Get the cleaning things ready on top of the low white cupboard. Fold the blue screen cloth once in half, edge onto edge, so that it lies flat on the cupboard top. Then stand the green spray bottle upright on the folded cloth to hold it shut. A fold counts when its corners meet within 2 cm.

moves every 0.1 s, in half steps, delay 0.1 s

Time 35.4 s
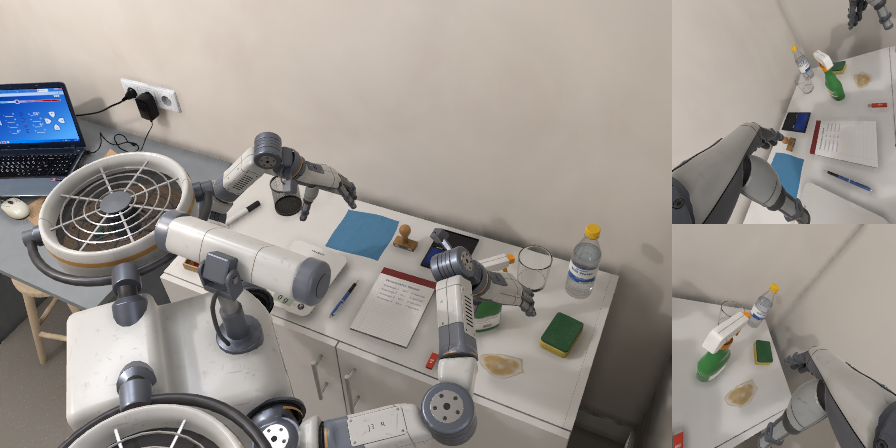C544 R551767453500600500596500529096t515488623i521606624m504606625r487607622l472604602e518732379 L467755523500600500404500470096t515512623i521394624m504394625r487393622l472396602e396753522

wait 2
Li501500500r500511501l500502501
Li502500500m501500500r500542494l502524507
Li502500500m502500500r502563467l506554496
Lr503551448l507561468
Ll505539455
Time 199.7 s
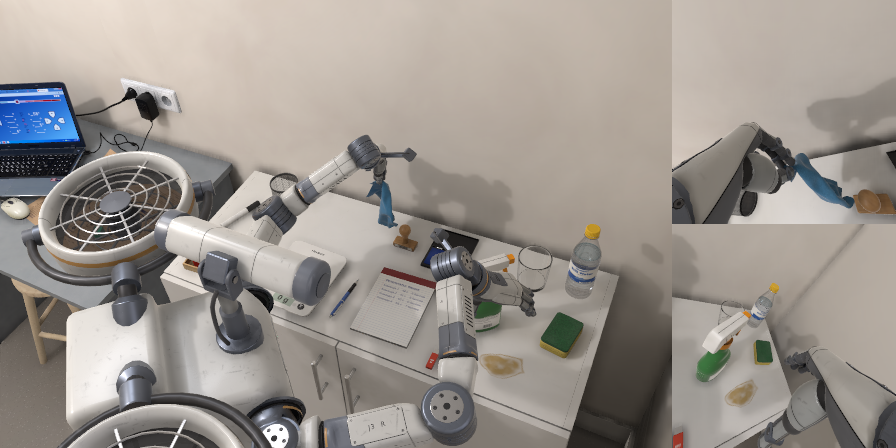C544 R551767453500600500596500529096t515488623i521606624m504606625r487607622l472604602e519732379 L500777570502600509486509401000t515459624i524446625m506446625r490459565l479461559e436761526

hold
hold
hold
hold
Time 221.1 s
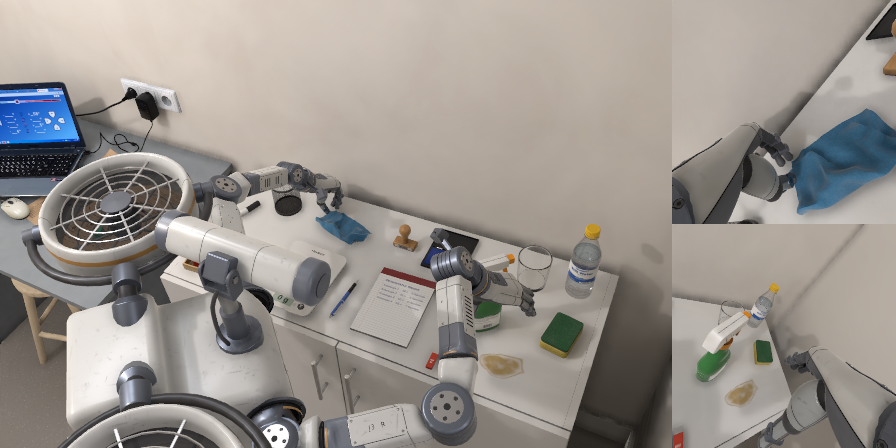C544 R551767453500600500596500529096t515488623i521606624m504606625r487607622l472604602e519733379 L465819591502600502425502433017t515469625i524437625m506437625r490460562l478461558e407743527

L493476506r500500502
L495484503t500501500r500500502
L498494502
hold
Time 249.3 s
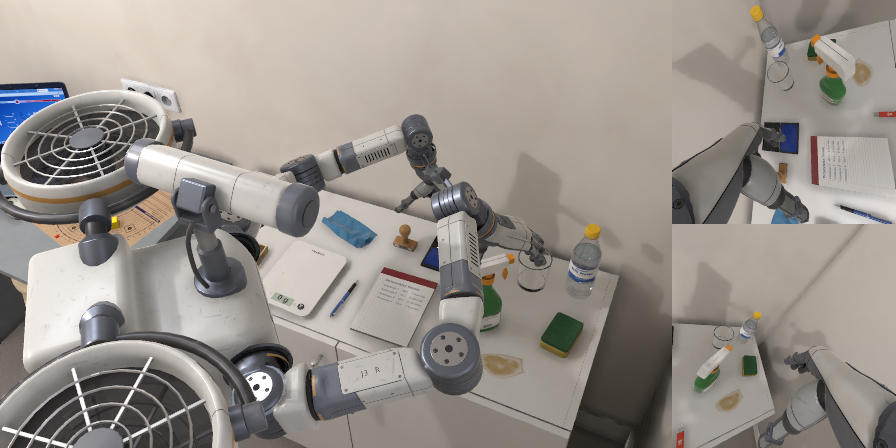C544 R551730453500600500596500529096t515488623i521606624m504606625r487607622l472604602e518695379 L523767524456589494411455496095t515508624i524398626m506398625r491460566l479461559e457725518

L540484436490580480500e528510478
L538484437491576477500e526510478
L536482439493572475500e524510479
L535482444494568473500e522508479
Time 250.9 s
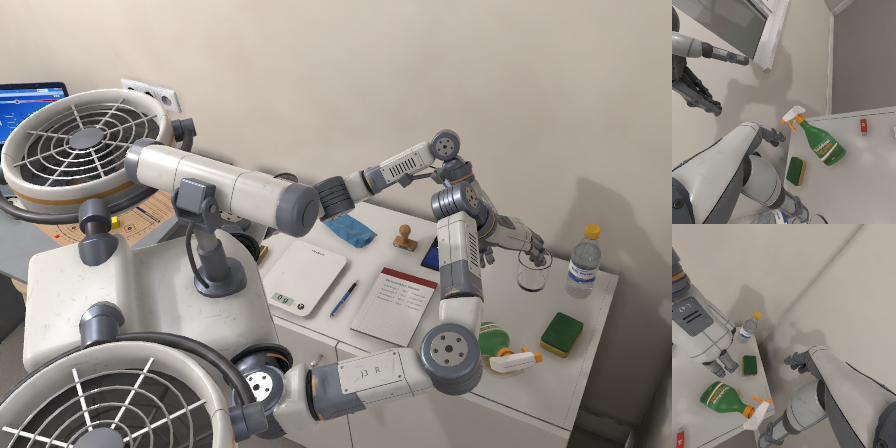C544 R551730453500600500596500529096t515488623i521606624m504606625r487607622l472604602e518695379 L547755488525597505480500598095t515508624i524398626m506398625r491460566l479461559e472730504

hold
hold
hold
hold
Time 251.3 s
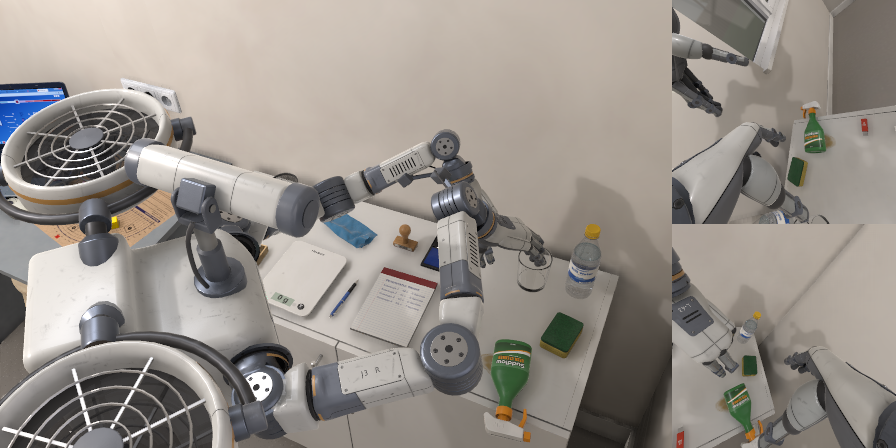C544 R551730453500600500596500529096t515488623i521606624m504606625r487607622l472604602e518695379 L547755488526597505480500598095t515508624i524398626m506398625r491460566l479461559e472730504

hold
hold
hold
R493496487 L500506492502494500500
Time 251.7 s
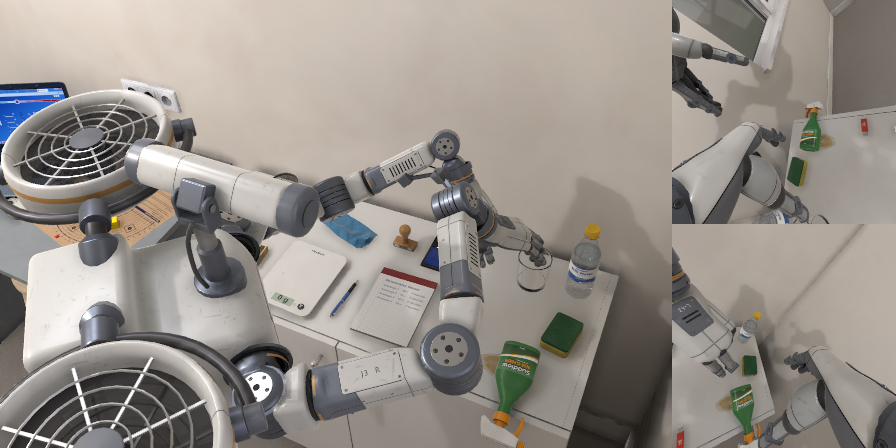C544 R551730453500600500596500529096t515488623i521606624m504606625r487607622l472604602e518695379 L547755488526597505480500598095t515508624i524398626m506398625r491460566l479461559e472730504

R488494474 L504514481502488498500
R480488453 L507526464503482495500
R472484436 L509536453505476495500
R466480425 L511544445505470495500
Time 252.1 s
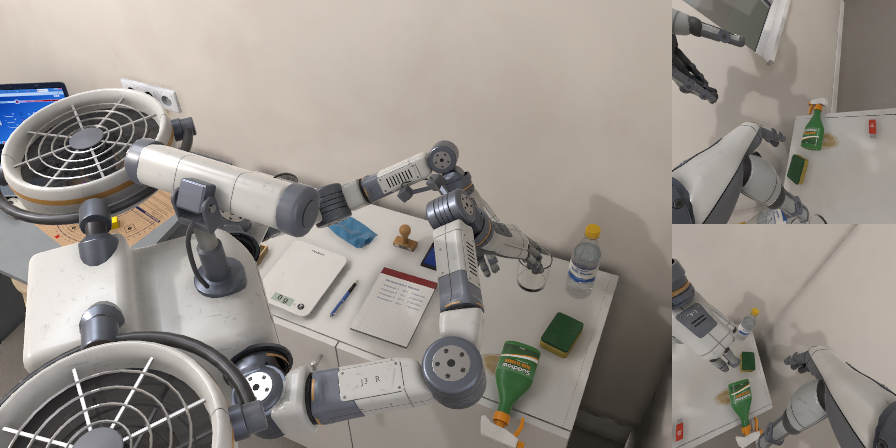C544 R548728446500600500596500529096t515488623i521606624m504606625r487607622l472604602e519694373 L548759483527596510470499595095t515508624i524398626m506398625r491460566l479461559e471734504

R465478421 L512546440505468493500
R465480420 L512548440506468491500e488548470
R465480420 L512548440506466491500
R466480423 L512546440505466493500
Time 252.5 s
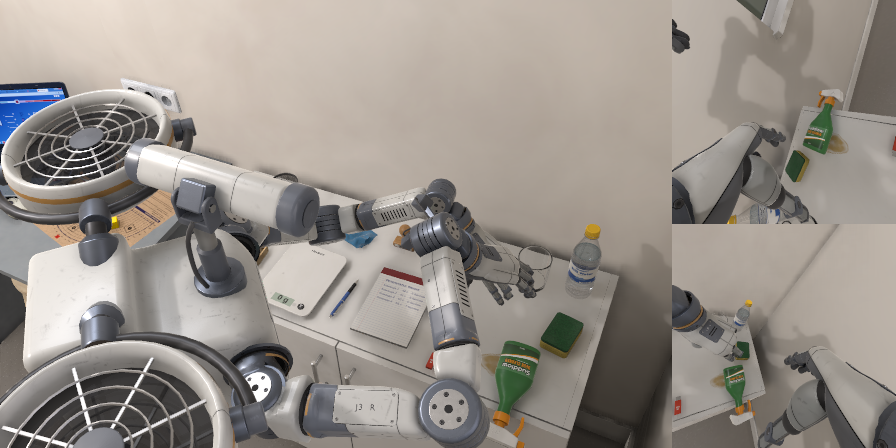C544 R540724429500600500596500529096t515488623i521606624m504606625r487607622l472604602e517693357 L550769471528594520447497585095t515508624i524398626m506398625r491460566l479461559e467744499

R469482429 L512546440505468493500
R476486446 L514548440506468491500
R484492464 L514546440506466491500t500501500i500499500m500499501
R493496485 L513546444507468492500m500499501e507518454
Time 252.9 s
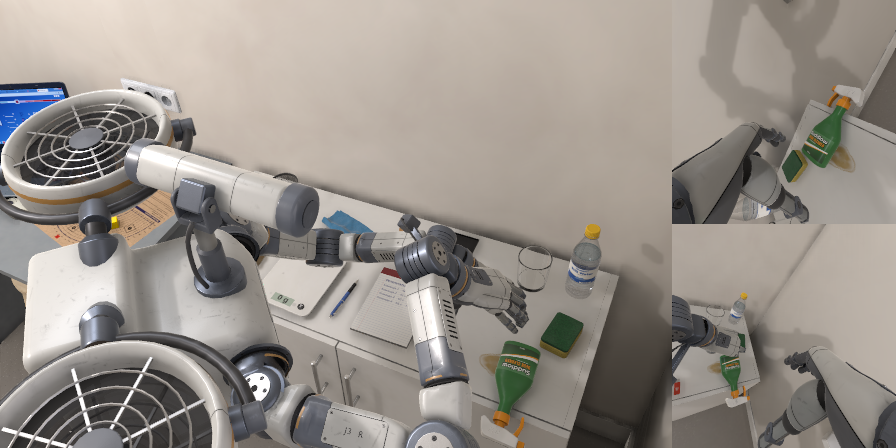C544 R534720416500600500596500529096t515488623i521606624m504606625r487607622l472604602e511693343 L553779458526592530428498569095t515508624i524398626m506398625r491460566l479461559e467752490

L511548447505470493500t500503499i500497499m500497500e509512455
L512550450505476493500e506514452
L510554451503484495500t500503499m500497499
L508554460502492498500m500498500
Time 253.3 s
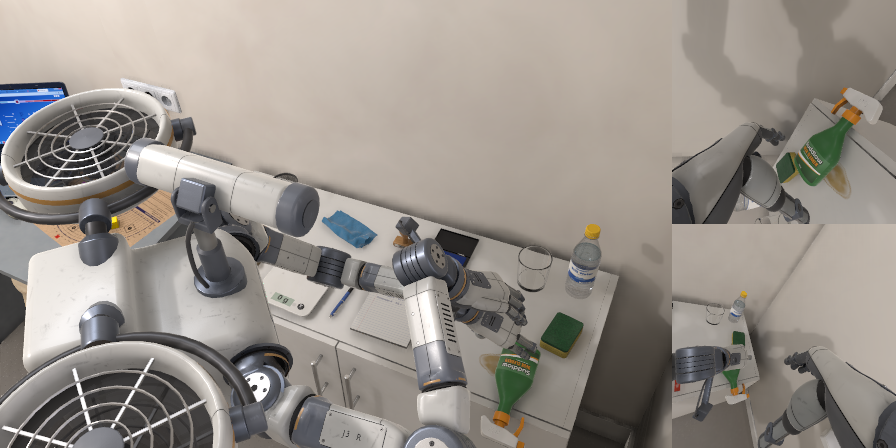C544 R534720414500600500596500529096t515488623i521606624m504606625r487607622l472604602e511693342 L555789446523589538415499553096t515511623i524395625m507395625r491460566l479461559e469755479

L508552468
R500500500 L505542476500500498500i500499500
L503526485
L501512494
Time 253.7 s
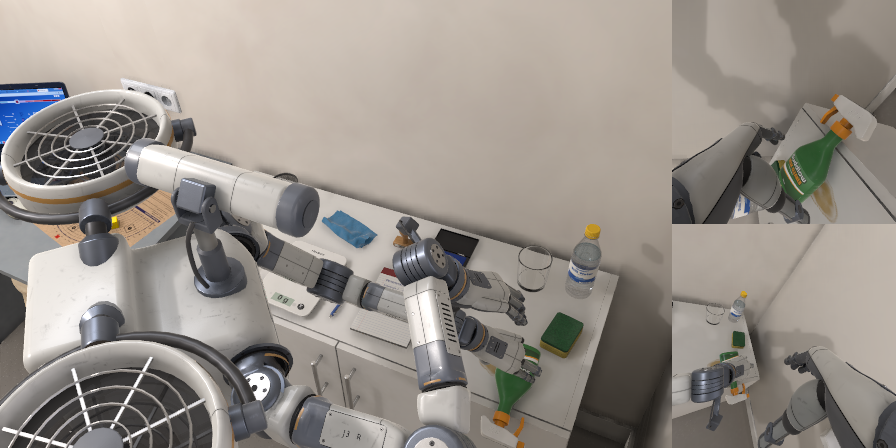C544 R534720414500600500596500529096t515488623i521606624m504606625r487607622l472604602e511693342 L557799440523589539414500551096t515512623i524395624m507393625r491460566l479461559e469757471

hold
hold
hold
hold
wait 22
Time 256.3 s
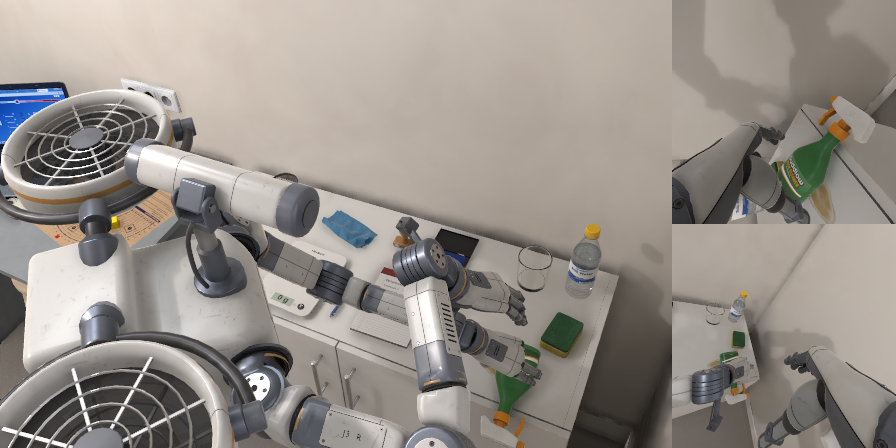C544 R534720414500600500596500529096t515488623i521606624m504606625r487607622l472604602e511693342 L557800439523589539414500551096t515512623i524394624m507393625r491460566l479461559e469758470

hold
hold
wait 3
L504508499504498499500
L510516500508496500500e514488491
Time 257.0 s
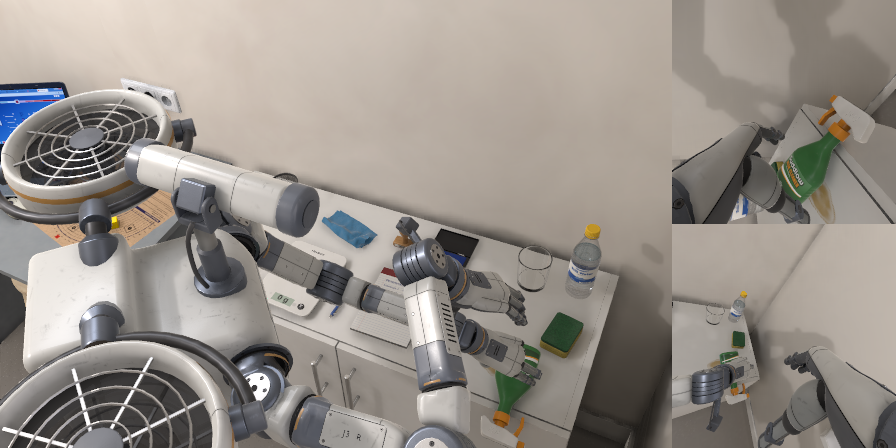C544 R534720414500600500596500529096t515488623i521606624m504606625r487607622l472604602e511693342 L557800439523589539414500551096t515512623i524394624m507393625r491460566l479461559e469758470

L516526499510494500500e524480487
L519532502512492499500e526478480
L518534507510494498500e521480483
L513532514506496499500e517482494
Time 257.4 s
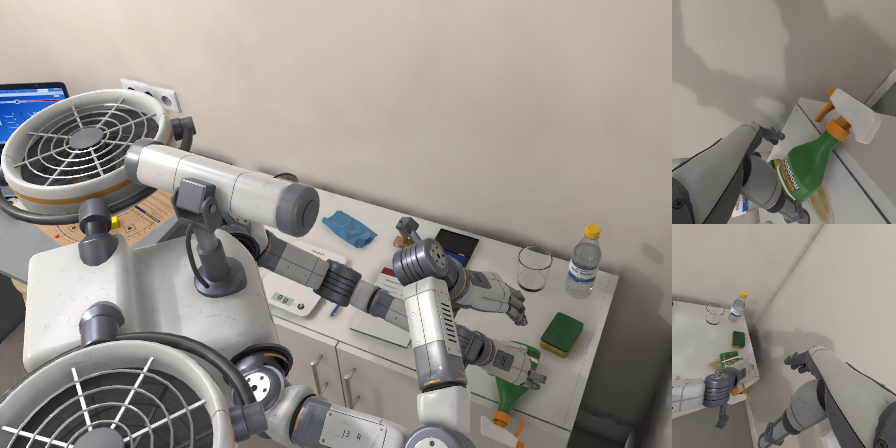C544 R534720414500600500596500529096t515488623i521606624m504606625r487607622l472604602e511693342 L561807439521585548411496546096t515512623i524394624m507393625r491460566l479461559e474753466

L510530518e513486501
L508528519e511488504
L508528517e509488502
L508524517e510488500
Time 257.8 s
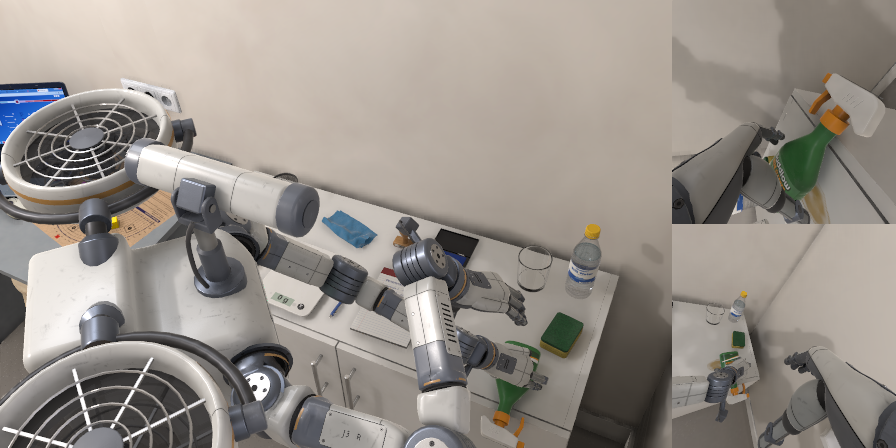C544 R534720414500600500596500529096t515488623i521606624m504606625r487607622l472604602e511693342 L562813443521585549411495546096t515512623i524394624m507393625r491460566l479461559e476751466

L505518513e508492498
L504512509e504494499
Le502496500
hold
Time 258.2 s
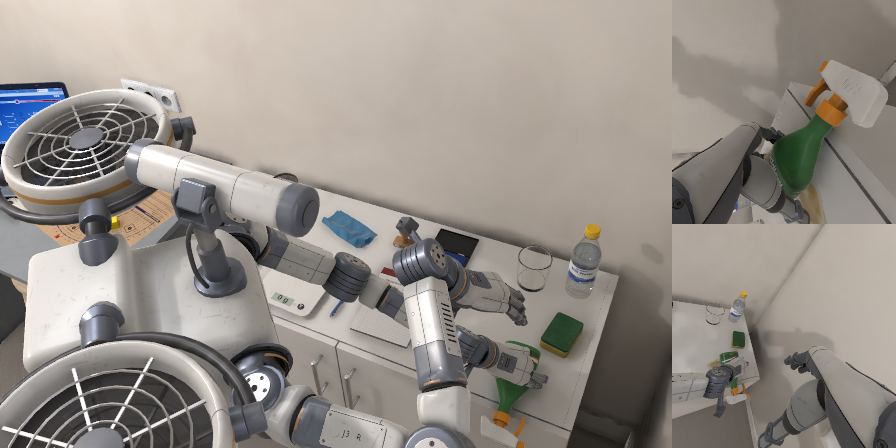C544 R534720414500600500596500529096t515488623i521606624m504606625r487607622l472604602e511693342 L563817445521585549411495546096t515512623i524394624m507393625r491460566l479461559e478749466

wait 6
Lt500494501i500505501m500504500
Lt500490501i500508501m500505500
Lt500491501i500507501
Lt500493500i500505500m500505500
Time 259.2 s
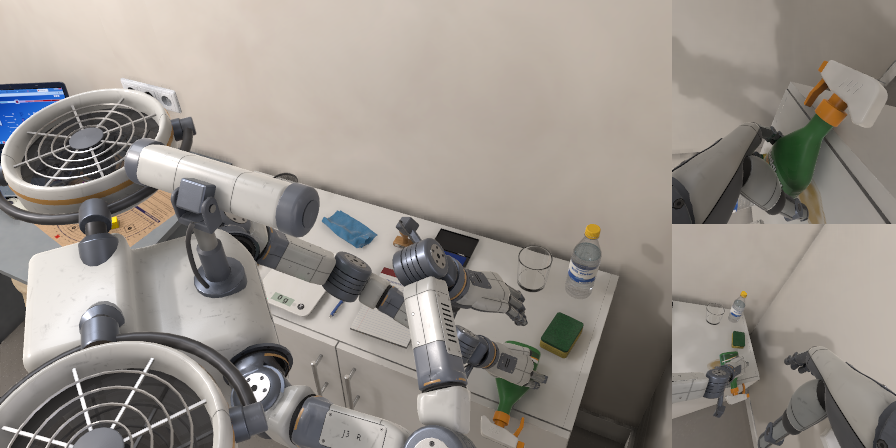C544 R534720414500600500596500529096t515488623i521606624m504606625r487607622l472604602e511693342 L563817445521585549411495546091t515505624i524401625m506397625r491460566l479461559e478749466

Lt500494500i500505500m500505500
Lt500494500i499500500m500505500
Lt500493500i500499500m500505500
Lt500493500i500498500m500505500
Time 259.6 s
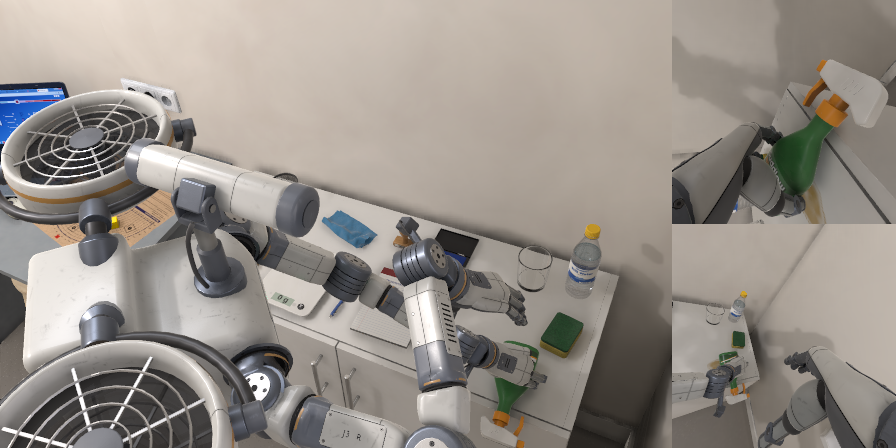C544 R534720414500600500596500529096t515488623i521606624m504606625r487607622l472604602e511693342 L563817445521585549411495546079t515498624i523403625m506403625r491460566l479461559e478749466

Lt500498500i500501500m500501500
Lt501490501i500505501m500505500r499499499
Lt501479499i500511501m500510499r500500497l501499498
Lt502468496i499516501m500516499
Lr500500497l501500497
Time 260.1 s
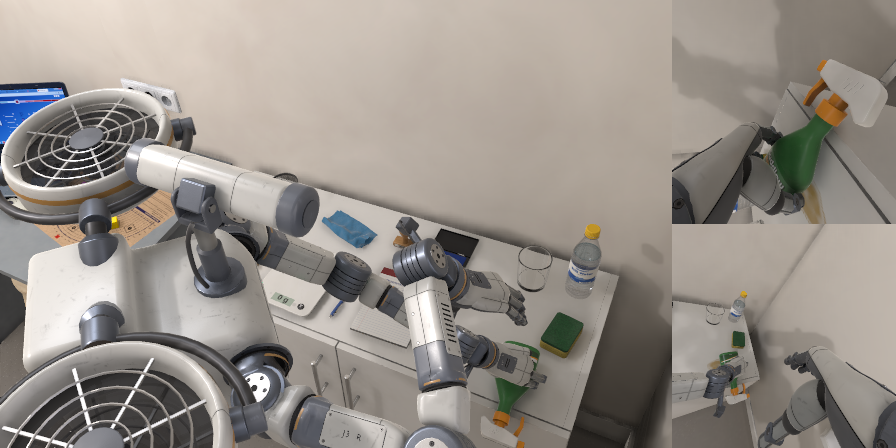C544 R534720414500600500596500529096t515488623i521606624m504606625r487607622l472604602e511693342 L563816445521585549411495546075t515495624i524404626m506404625r490460565l479461559e478749466

Li499516501m499516499r500500497l500500498
Lr500500497l500500498
Lr500500497l500500498
hold
Lr500499497l500499498
L500496502
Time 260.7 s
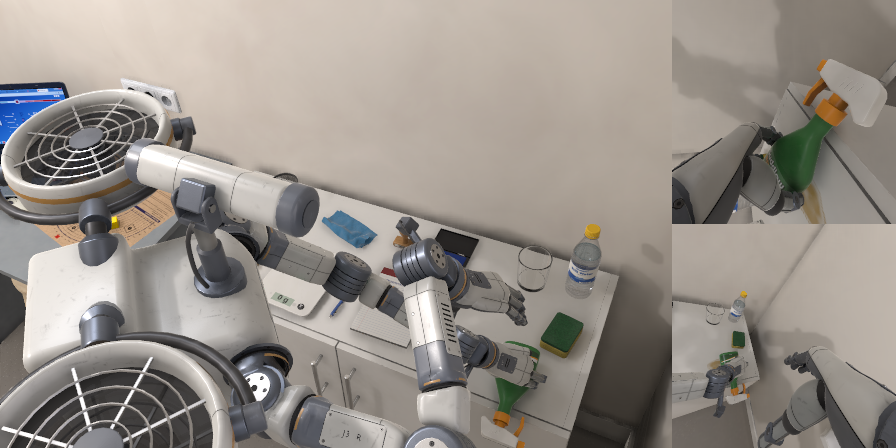C544 R534720414500600500596500529096t515488623i521606624m504606625r487607622l472604602e511693342 L563816445521585549411495546074t515494624i523405625m506405625r491460559l479460554e478749466

L501488506l500499498
L502476510e505488525
L504464511t499469496m500516499r499499499l500499498e507484533
L502458512e505486534
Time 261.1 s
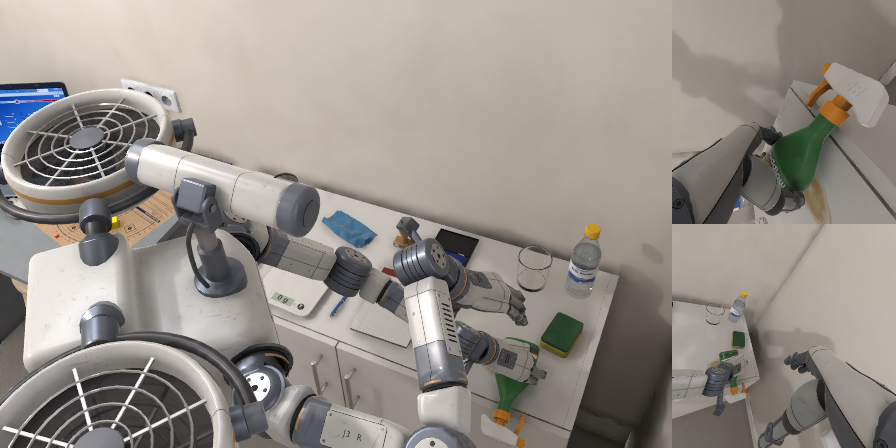C544 R534720414500600500596500529096t515488623i521606624m504606625r487607622l472604602e511693342 L563813446521585548411495546074t517494625i524405626m507405625r490459557l478459552e479747470

L504456518
L507460523t495469495r500498499
L502476508
R500500498 L502484502t500469496i499515501
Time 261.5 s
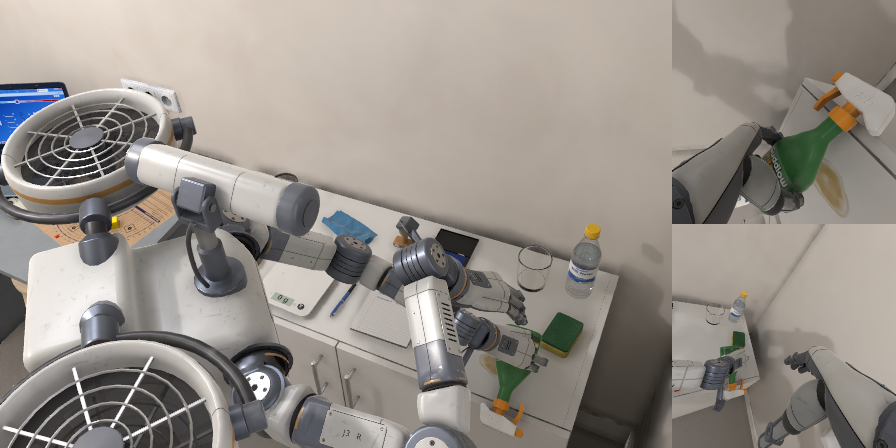C544 R534720415500600500596500529096t515488623i521606624m504606625r487607622l472604602e511693342 L564807449521585549411495546074t514494624i524405626m507405625r490458556l478458551e479745475

hold
hold
hold
L500504498
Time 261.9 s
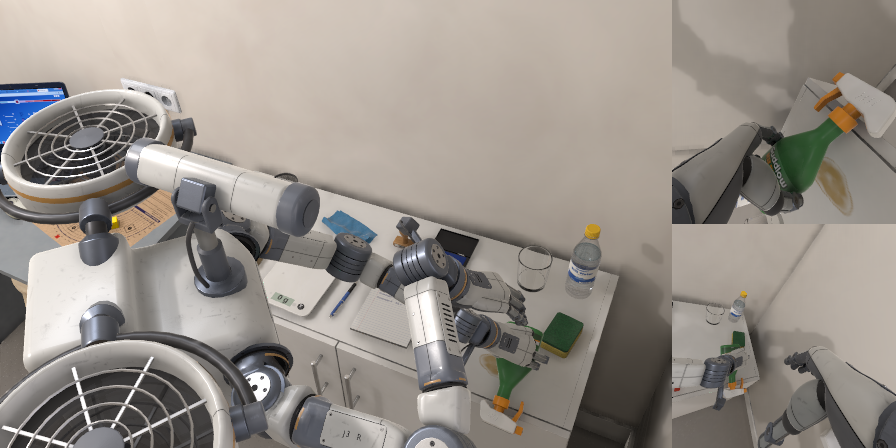C544 R534720414500600500596500529096t515488623i521606624m504606625r487607622l472604602e511693342 L564805449521585549411495546074t514494624i524405626m507405625r490457556l478458551e479745476

L500510498t502469496
L498520498
L500526498
L500530498
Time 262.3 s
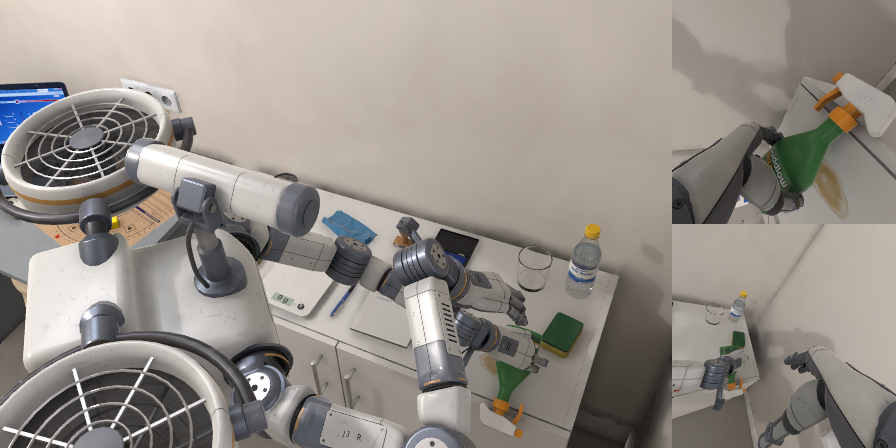C544 R534720414500600500596500529096t515488623i521606624m504606625r487607622l472604602e511693342 L564809449521585549411495546074t514494624i524405626m507405625r490457556l478458551e479746474

L500528500
L498522500
L500516500e503498493
L500510500e505494495
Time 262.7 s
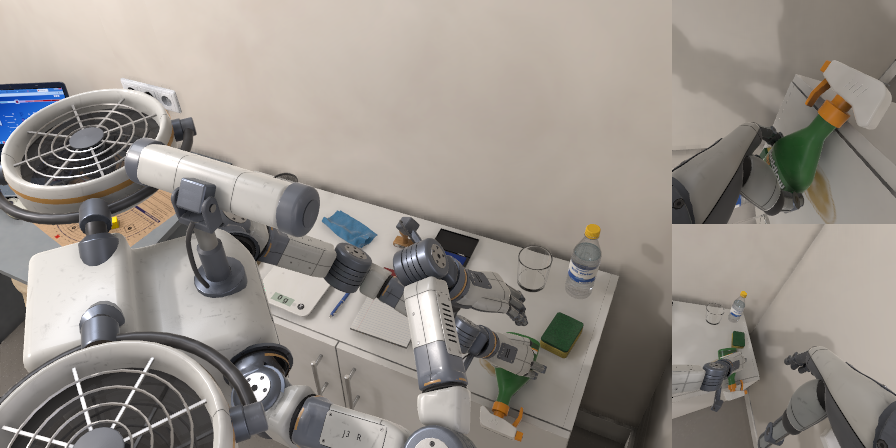C544 R534720414500600500596500529096t515488623i521606624m504606625r487607622l472604602e511693342 L564815449521585549411495546074t515494624i524405626m507405625r490457556l478458551e479747471

L502504500e505494497
L500502500e502496498
hold
hold
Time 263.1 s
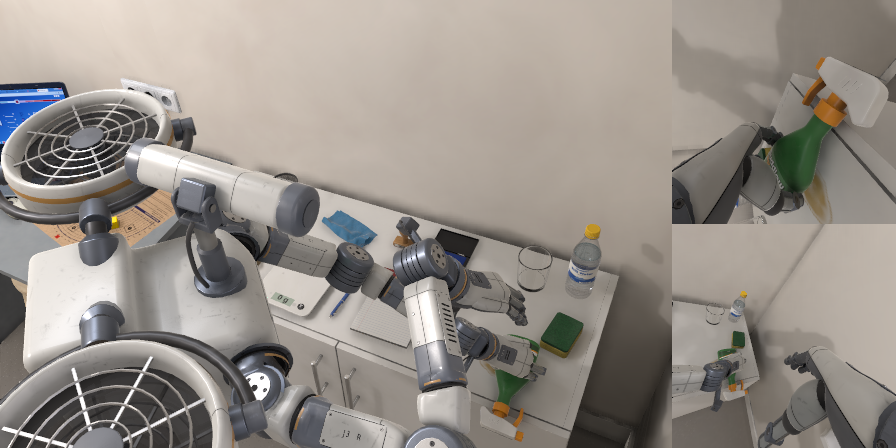C544 R534720414500600500596500529096t515488623i521606624m504606625r487607622l472604602e511693342 L564816449521585549411495546074t515494625i524405626m507405625r490457556l478458551e480746470

Lt502469496
L500500500t502476498i499511501m499512500
Lt500492500i500504500m500504500
Lt499501500i500499500m500499500
Lt499503500i500497500m500497500
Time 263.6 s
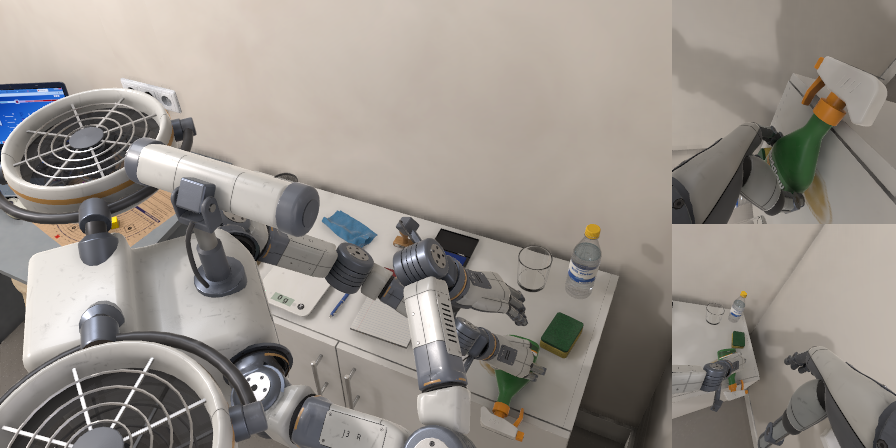C544 R534720414500600500596500529096t515488623i521606624m504606625r487607622l472604602e511693342 L564817449521585548411495546075t515495625i524405625m507405626r490457556l478458551e480746470

Lt499504500i500495501m500495500
Lt500517498i500491499m500489500r500502504l500502504
Lt500514499m500491500r500501503l500501503
Lt501509499m500497500r500502507l501502506
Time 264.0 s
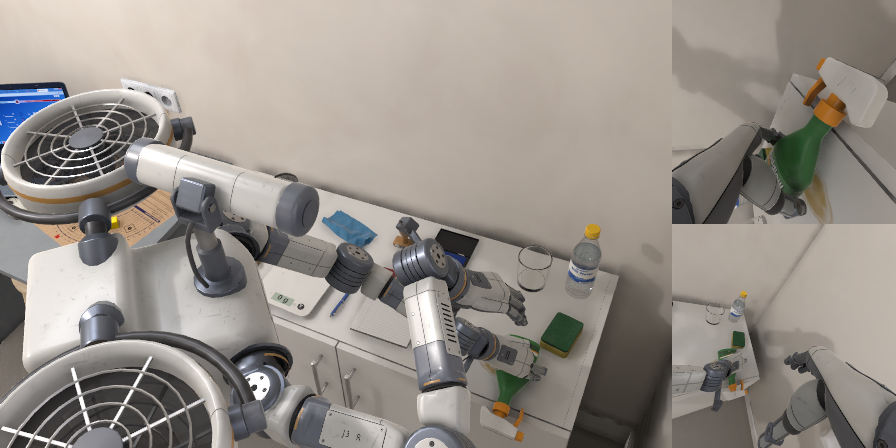C544 R534720414500600500596500529096t515488623i521606624m504606625r487607622l472604602e511693342 L564816449521585549411495546095t515506624i524396625m507396626r490458558l478460553e480746470

Li499500500r500500504
Lt500499501i499502501r500500504l500500503
Lr500500502l500500502
Lr500500502l500500502
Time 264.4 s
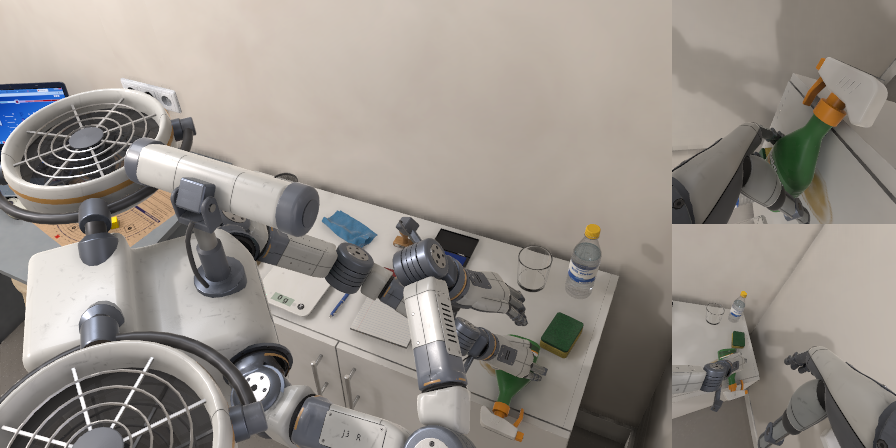C544 R534720414500600500596500529096t515488623i521606624m504606625r487607622l472604602e511693342 L564816449521585549411495546096t515511623i524396625m507395626r490459563l478460557e480746470

hold
Lt500497501i500502500m500504499r500501502
L496500493496500501500t500493502i500503501m500502500r500501501
L490500484495500503500t500495501i500504500m500503500r500501501
L487500476493500504500t500494502i500503501m500503501
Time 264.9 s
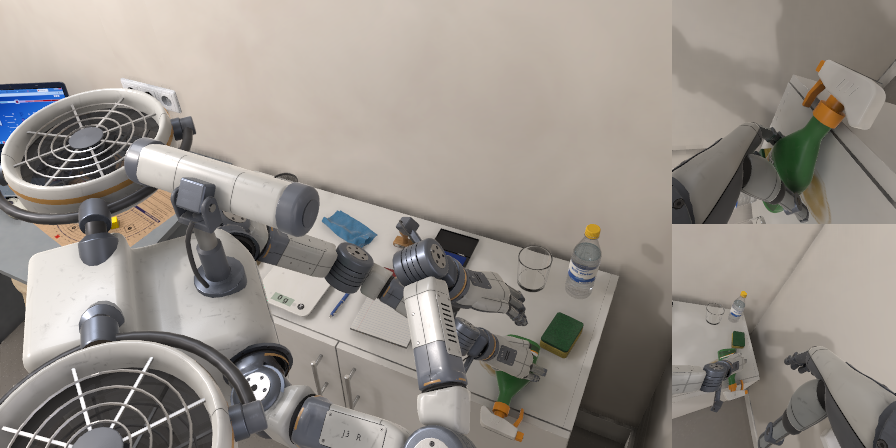C544 R534720414500600500596500529096t515488623i521606624m504606625r487607622l472604602e511693342 L563816447520586547411496546092t515505625i523399626m507398625r490460566l478461559e479746470

L486502472493500504500t500485502i500508501m500508500r500500497l501500498
L486502470491500504500t501474502i500512502m499513500
L486500470491500504500t501474501i499513502m499513500r500500497l501500497
L486500474493500504500t501477499i499511501m500513500r500500497
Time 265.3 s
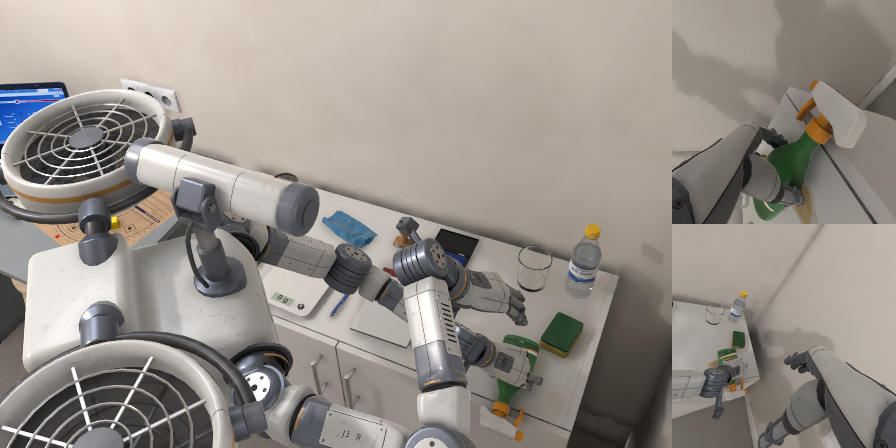C544 R534720414500600500596500529096t515488623i521606624m504606625r487607622l472604602e511693342 L560817442518589542411496546067t515489627i523410627m506405626r490460563l479461557e479747470

L489500478493500504500t501480498i499508500m500514499r500500497l500500498
L490502482493500504500t500482496i500510499m500515498r500500497l500500498
L493500485493500504500t500484495i500509498m500514497r500500497l500499498
L494500491493500504500t501474489i500523494m500526495l500499498
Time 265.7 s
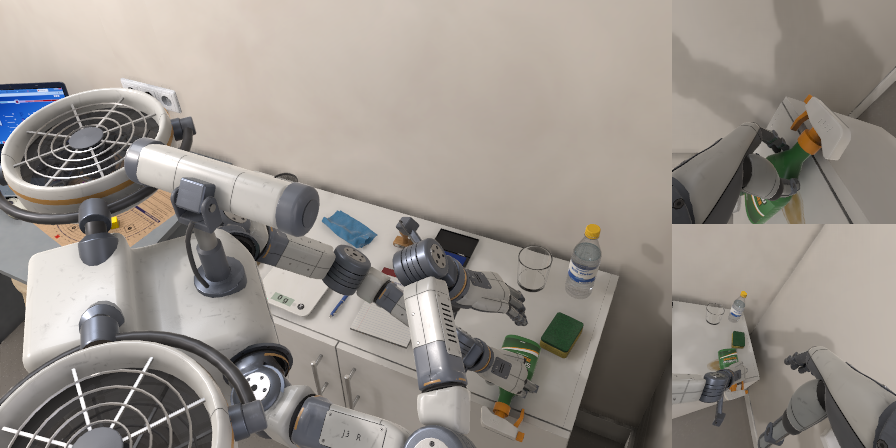C544 R534720414500600500596500529096t515488623i521606624m504606625r487607622l472604602e511693342 L558817437515592537412496547044t516475626i523420628m506414625r490460560l479461555e478748470

L496500493493500504500t500485495i500513498m500516498
L495502495495500503500t500497500i500501500m500501500r500500501l500501500
L495504497t500501503i499495502m499495501l500501501
L497504495t500503502i500493501m500493500
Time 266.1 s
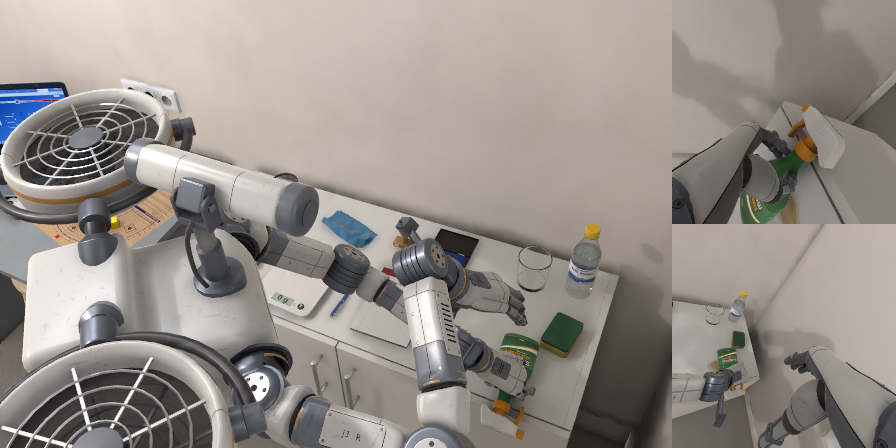C544 R534720414500600500596500529096t515488623i521606624m504606625r487607622l472604602e511693342 L557816435514594533412496547031t515471624i523427626m506422625r490460559l479460553e478748471

L499502494t500505501i500493501m500493500
Lt500513499i500489500m500493500r500500502l500500502
Lt500517499i500489499m500498500r500500503l501501502
Lt500507499i501496499m500507501r500499503l501501503
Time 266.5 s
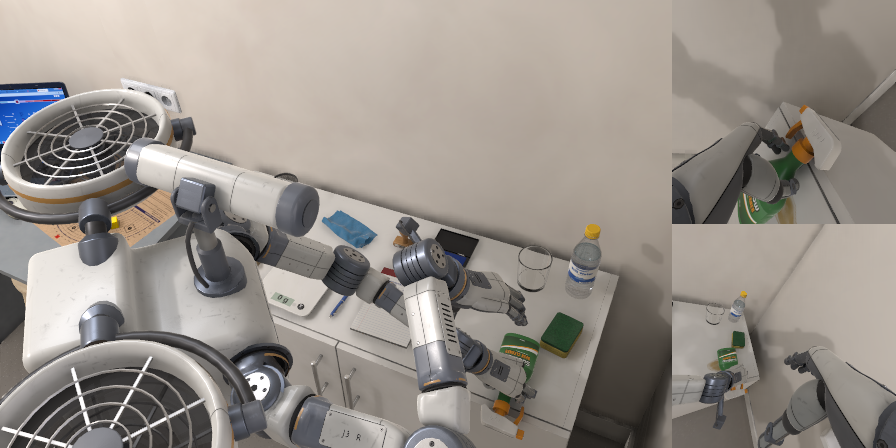C544 R534720414500600500596500529096t515488623i521606624m504606625r487607622l472604602e511693342 L556817435513594533412496547049t515479626i523416627m506414625r491460561l478461555e478748470

Lt500503499i501499498m500508500r500499503
Li501503499r500500502l500500502
Li500504500r499500502
Li500506500r499500502l500500501
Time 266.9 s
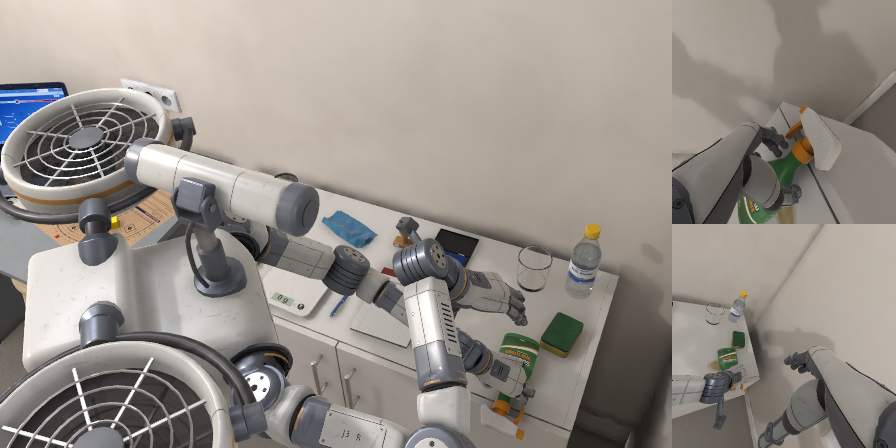C544 R534720414500600500596500529096t515488623i521606624m504606625r487607622l472604602e511693342 L556817435513594533412496547052t515485624i524415625m506421625r491460564l479462558e478748470

Li500506500l500500501
Lt500497500m500503500r500500501
Lt500499500i500501500m500501500l500499501
Lt500491499i500504499m500504499r500500499l500499500
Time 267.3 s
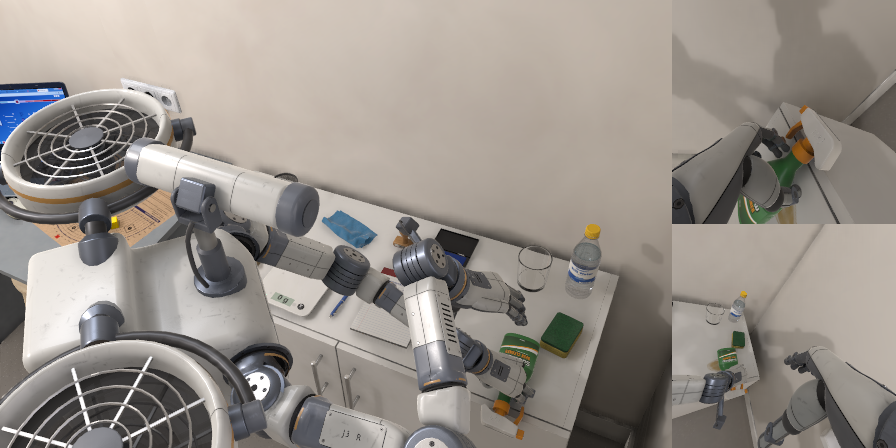C544 R534720414500600500596500529096t515488623i521606624m504606625r487607622l472604602e511693342 L556817435513594533412496547047t515484624i524421626m506423625r490460566l479462559e478748470

Lt501482497i499509499m500508498r500500497l501499498
Lt501478495i499511498m500511497
Lt499506501i500499501m500499501r500500501l500500501
Lt499514502m500495502
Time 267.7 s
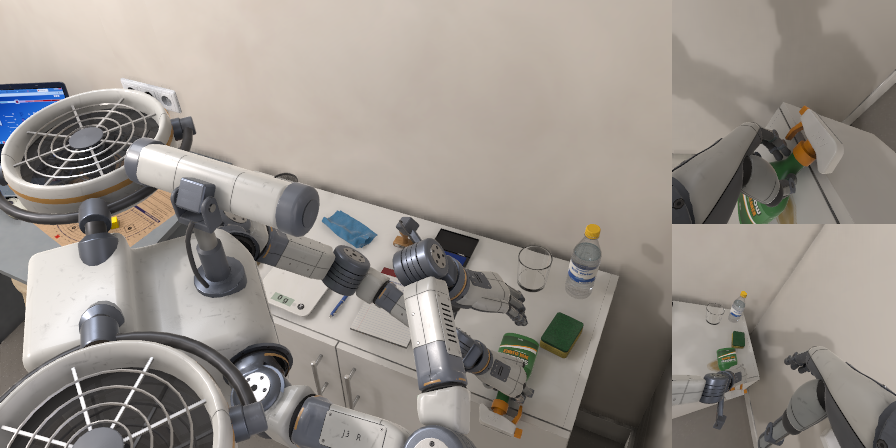C544 R534720414500600500596500529096t515488623i521606624m504606625r487607622l472604602e511693342 L556817434513594533412496547025t516469622i523430624m506428624r490460564l479460557e478748470

Lt499516502i501494501
Lt500506501
hold
Lt500498500m500501500
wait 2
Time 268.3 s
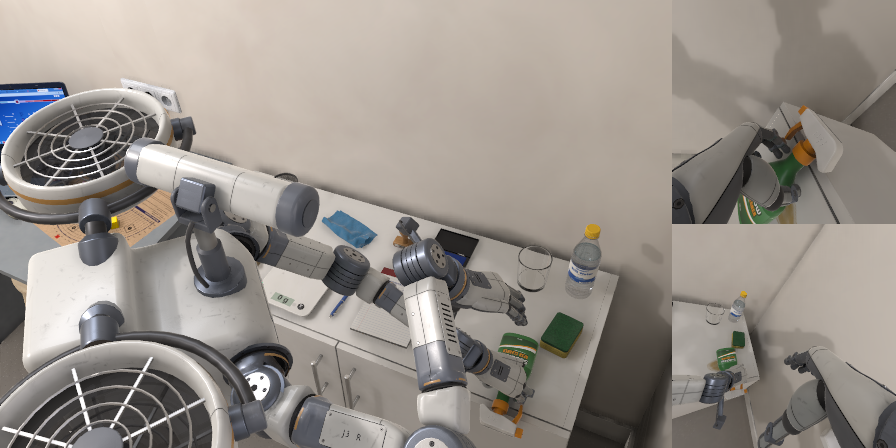C544 R534720414500600500596500529096t515488623i521606624m504606625r487607622l472604602e511693342 L556817435513594533412496547045t515484625i524424625m506423626r490460566l478461560e478748470

L498500500t500496500i500502500m500502500
L496500499t501489498i499505499m500505498r500500498l501500498
L495500497t500495500i500505500m500505500r500500501l501500500
L495500497t500493499i500504500m500505499r500500499l501500499
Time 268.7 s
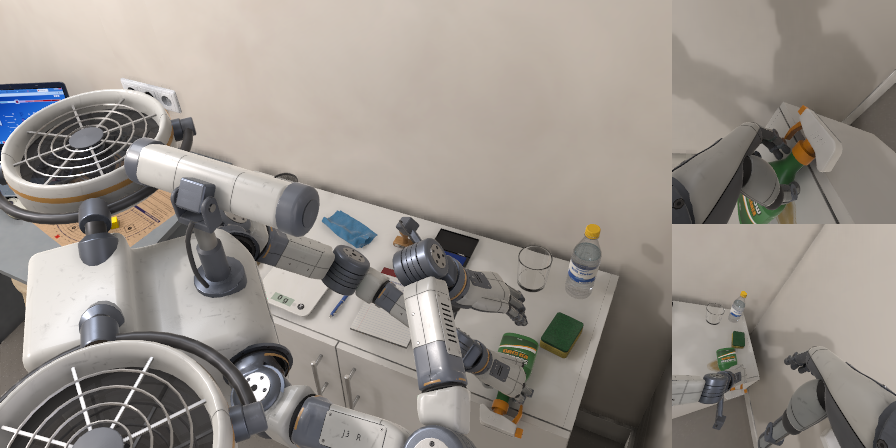C544 R534720414500600500596500529096t515488623i521606624m504606625r487607622l472604602e511693342 L556817434513594533412496547038t515479624i524426625m506426625r490460565l478461559e477749471

L495500497t500493499i500503500m500505499r500500498l500500498
L497500496t500495499i499501500m500502499r500500497
L499500496t500497500i500503500m500504500
Lr500499498l500500499
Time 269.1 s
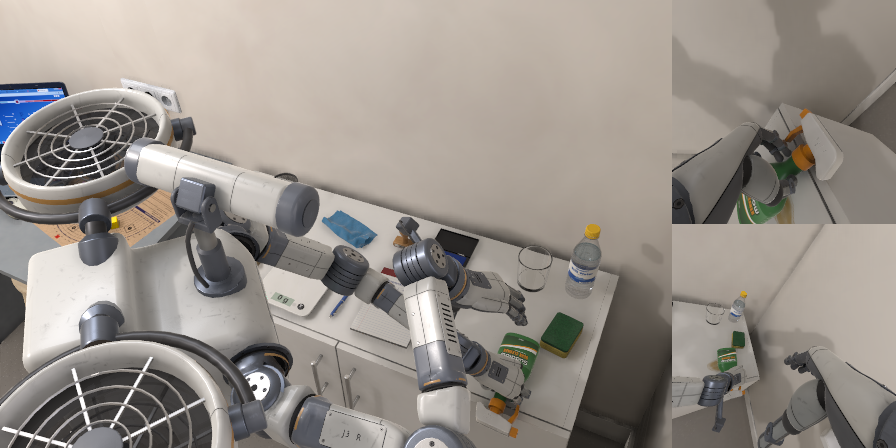C544 R534720414500600500596500529096t515488623i521606624m504606625r487607622l472604602e511693342 L555817434513594533412496547026t515471623i523430625m506430624r490460563l479461557e477749471

Lt500498500i500503500r500499498l500499498
Lt501496499i500503499m500504499
Lt501495499
Ll501500501
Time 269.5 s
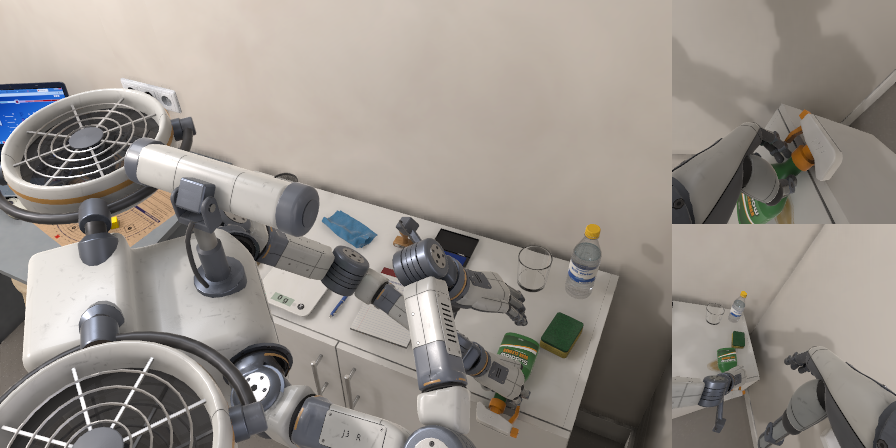C544 R534720414500600500596500529096t515488623i521606624m504606625r487607622l472604602e511693342 L555817433513594533412496547024t515471624i523433625m506432625r490459561l478460555e477749471

Li500501500r500500501
hold
hold
L500496502496500503500i500502500
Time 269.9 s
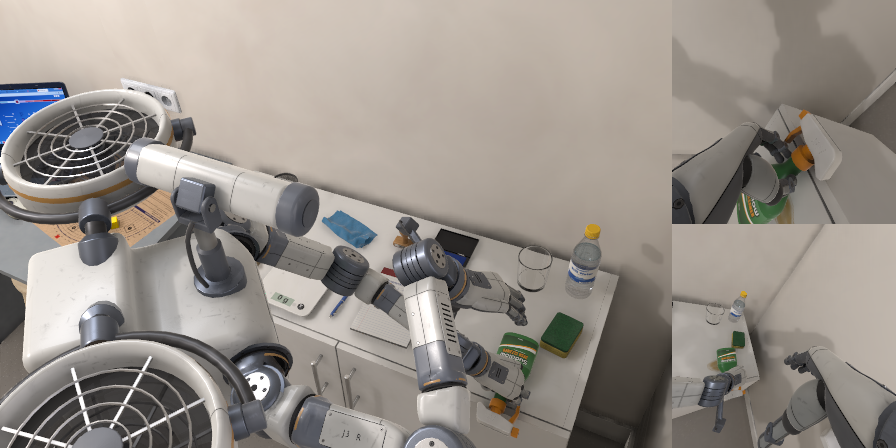C544 R534720414500600500596500529096t515488623i521606624m504606625r487607622l472604602e511693342 L555817433513594533412496547023t515471624i524433625m506432625r490459562l479460556e477749471

L498492502493500506500
L501484504487500507500t501494499i499503500m500504500
L502478508484500510500i499503499m500504499
L500474508480500512500t500498500
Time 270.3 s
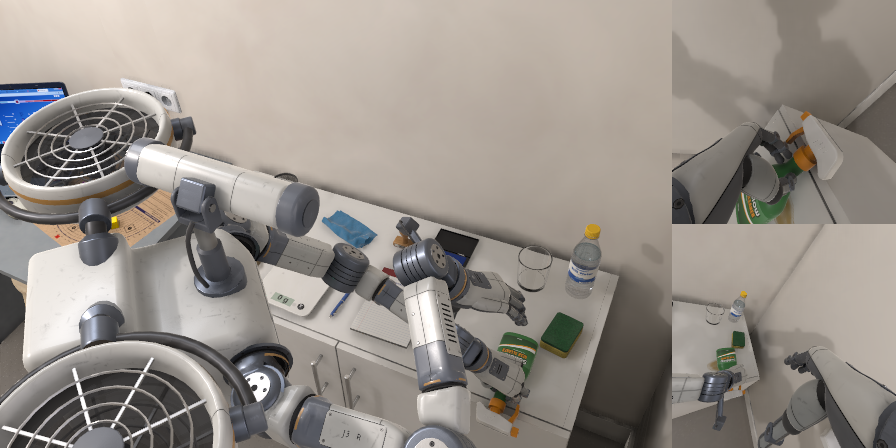C544 R534720414500600500596500529096t515488623i521606624m504606625r487607622l472604602e511693342 L555815434510596528412496547018t516468623i524435625m506434624r490459562l479460556e477748473

L499472506480500512500t500498500i500502500m500503500e506484529
L501472506480500510500t500497499i500502500m500503500e507484525
L501474506482500510500t499501501i501501501m500502501r500501504l500501504
L501480506486500509500t499501502i501502501m500503501
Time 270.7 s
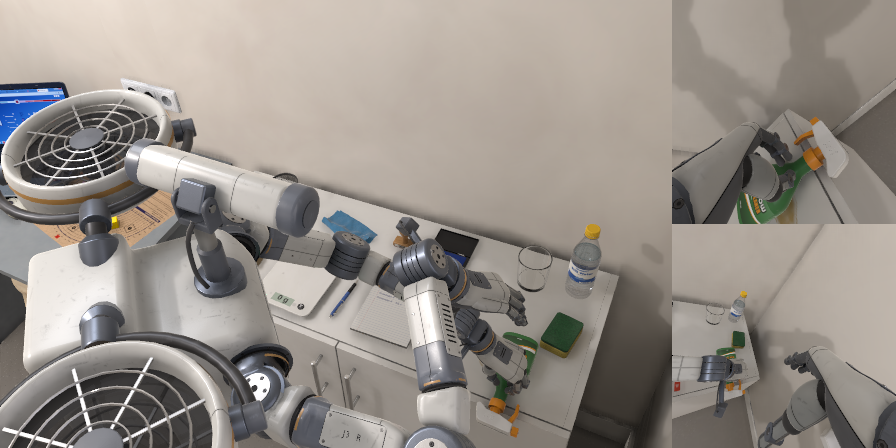C544 R534720414500600500596500529096t515488623i521606624m504606625r487607622l472604602e511693342 L555809435502599514413495549011t516464623i523437625m506438624r490459562l479460556e478745478

L499490504491500506500i501502501m500503501l500501503
L498496502t500498500i500504500m500504500
Lt500495500i500505500m500505500
Li500505500m500505500
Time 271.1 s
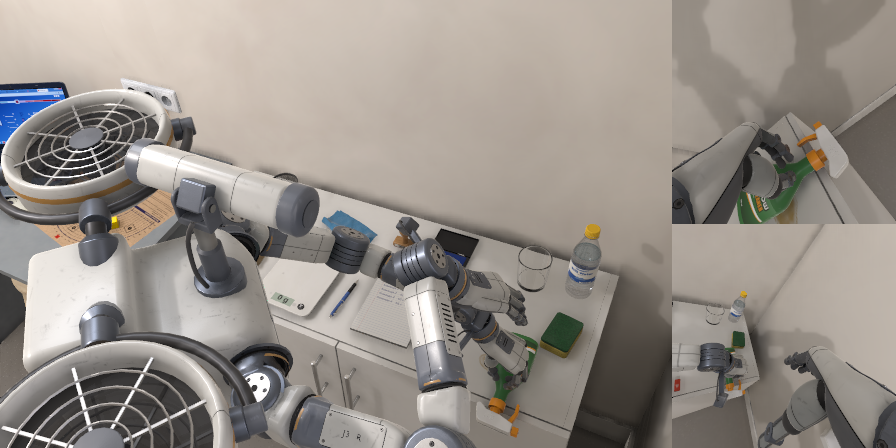C544 R534720414500600500596500529096t515488623i521606624m504606625r487607622l472604602e511693342 L555806435498600506413495549009t515465624i524440626m506442625r490460566l479461560e479744480

L500500500t500496500i500505500m500505500
Lt499500500i500502500m500499500
Lt500508500i500493500m500491500
Lt500503500i500497500m500496500
